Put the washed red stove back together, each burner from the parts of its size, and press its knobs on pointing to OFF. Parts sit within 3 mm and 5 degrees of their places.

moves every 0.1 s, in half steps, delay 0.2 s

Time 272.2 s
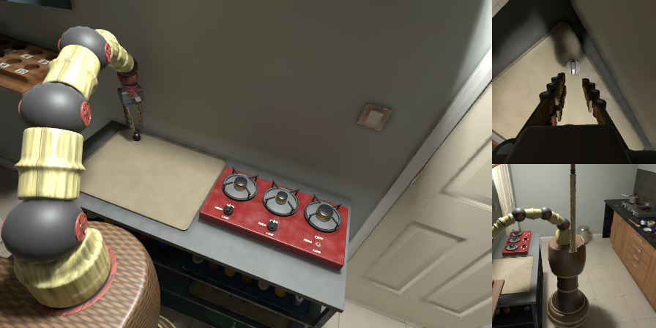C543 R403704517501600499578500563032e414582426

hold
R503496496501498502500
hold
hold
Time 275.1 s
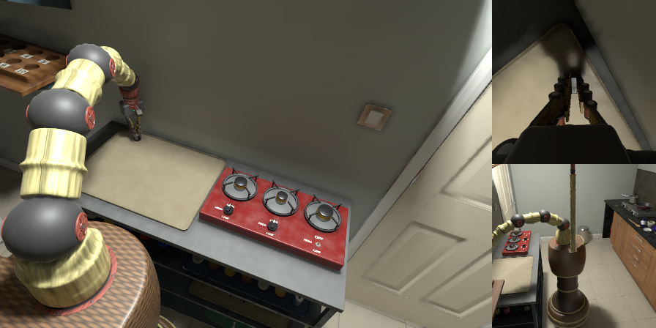C543 R403719519500600500576500565010e414593429

R557442458497504499500
R580448442498512501500
R592460433498520501500
R597468431500530500500
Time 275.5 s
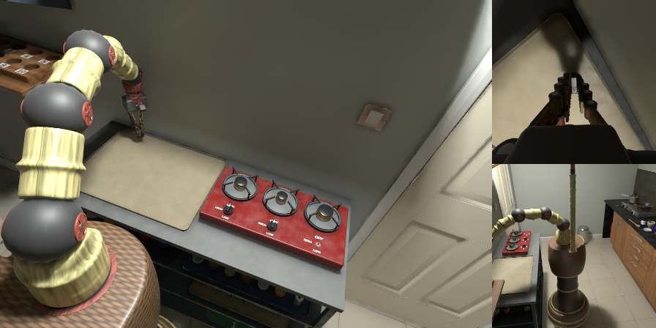C543 R410709514500600501577500564010e417583425

R597472431497538499500
R597476431497548499500
R597478431497556499500
R599478430497564499500
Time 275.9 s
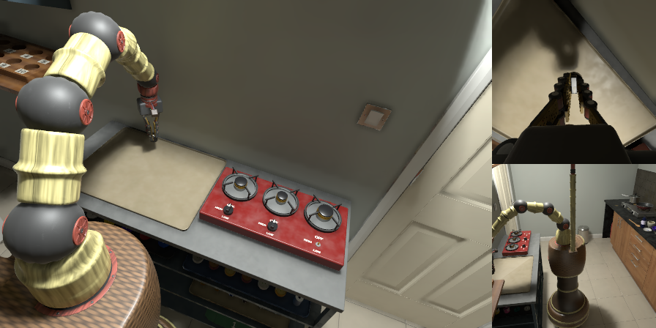C543 R430703500499600501590500544010e427569417

R599476430500570500500
R599478430500572500500
R599478430500572500500
R597478431497572499500
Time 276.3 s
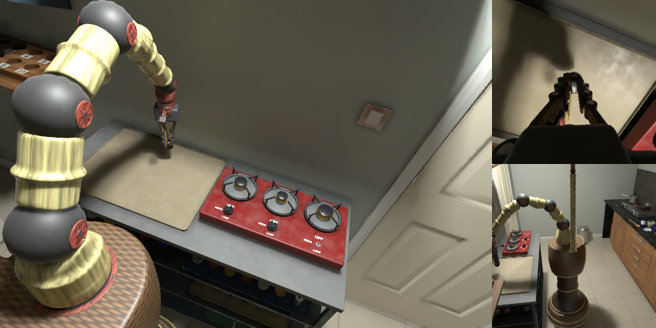C543 R449699486499600501600501500010e437560409

R598478433497574499500
R598478433497574499500
R599478430498574501500
R597476431500572500500
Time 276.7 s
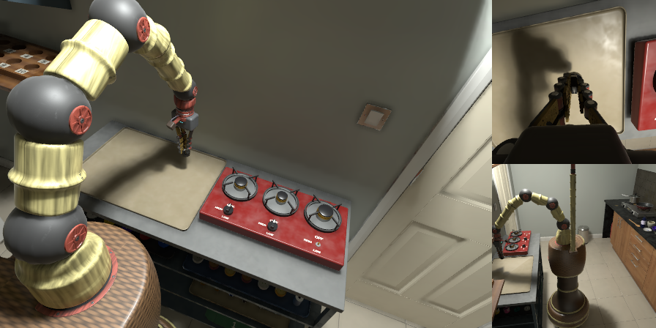C543 R469695473500600500587500450010e447553400

R598478428500572500500
R597478431499572498500
R597478431497572499500
R598478433497572499500
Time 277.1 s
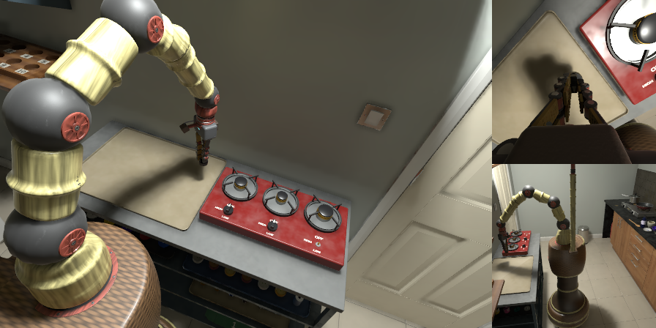C543 R489691459499600501551501414010e456549391

R598478433500574500500
R597476431500574500500
R595476432499572498500
R595478432499572498500
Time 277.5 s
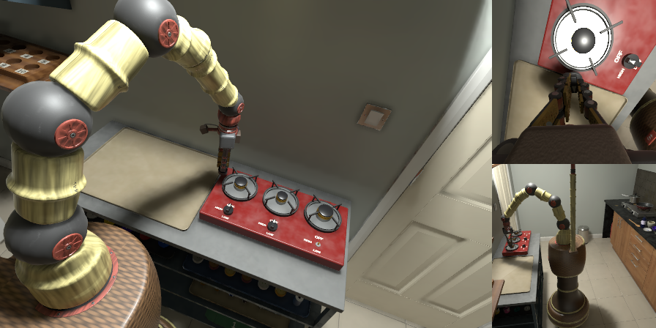C543 R509688445499600501501501400010e465546383

R595478432499572498500
R595478432498574501500
R595478432497574499500
R595478432499572498500
